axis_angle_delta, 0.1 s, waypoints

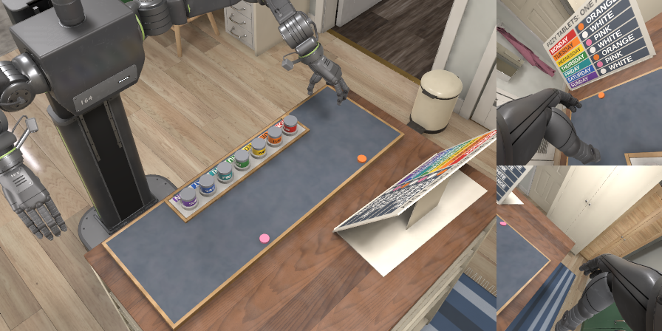R 472 -317 311, 0 0 -100, 100 0 0, 81, tips 13 -10 103, 18 89 104, 3 90 105, -11 90 102, -24 88 86. L 530 424 169, -1 0 -100, -91 -42 0, 70, tips 12 3 104, 20 -80 106, 5 -81 105, -8 -34 55, -18 -33 50. Camera 1142 -370 1106, -48 40 -78, 67 74 -3

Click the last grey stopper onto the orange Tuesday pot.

done
